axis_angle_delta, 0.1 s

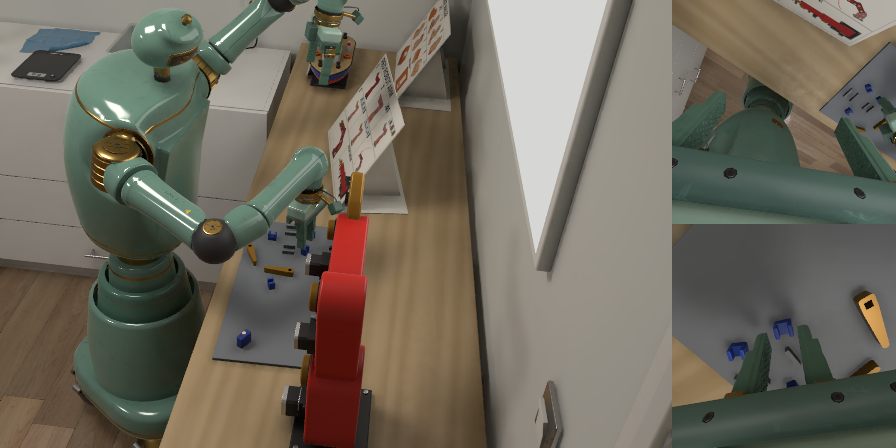R 501 -134 49, 0 -1 -100, -25 -97 0, 28. L 440 177 342, -14 -2 -99, 48 -88 -5, 110. Base. Camera 807 -1513 1128, -14 80 -59, 97 21 6

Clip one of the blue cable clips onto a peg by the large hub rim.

right position: 0.1 0.0 -1.5; rotation: 0.83 -0.54 0.12 0.5
left position: 0.0 0.0 0.0
base: 0.0 0.0 0.0
